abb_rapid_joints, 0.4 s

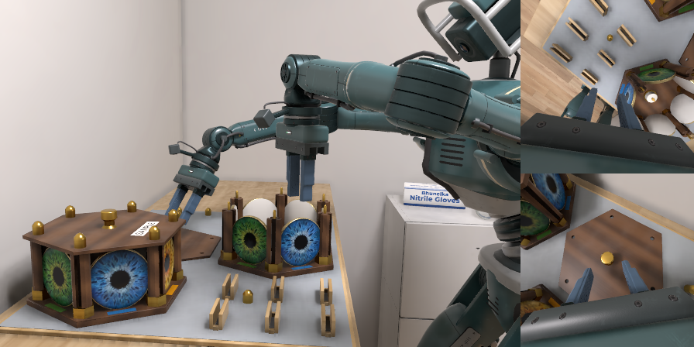R joints 92 20 -107 52 -70 46 -15, 699 -104 76, 41 37 -83, 66 -75 0, 52. L joints 106 41 -90 107 -76 96 -87, 426 154 192, 0 0 -100, 45 -89 0, 36. Torso joints 362. Base. Camera 467 1045 373, 3 -99 -17, -100 -4 1
T_ROB_R: MoveAbsJ [92.3,19.5,-106.8,51.6,-69.5,46.0,-15.2], vmax, fine, tool0;
T_ROB_R: g_MoveTo 52.3;
T_ROB_L: MoveAbsJ [105.6,41.2,-90.3,106.7,-76.0,96.2,-87.4], vmax, fine, tool0;
T_ROB_L: g_MoveTo 36.3;
Set_torso [362.3];
Set_base [0.0,0.0,0.0];

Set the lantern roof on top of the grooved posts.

T_ROB_R: MoveAbsJ [92.2,19.6,-106.8,51.7,-69.7,45.6,-15.1], vmax, fine, tool0;
T_ROB_L: MoveAbsJ [108.7,58.5,-90.9,113.7,-74.9,100.1,-97.0], vmax, fine, tool0;
Set_base [-0.1,-0.2,0.0];
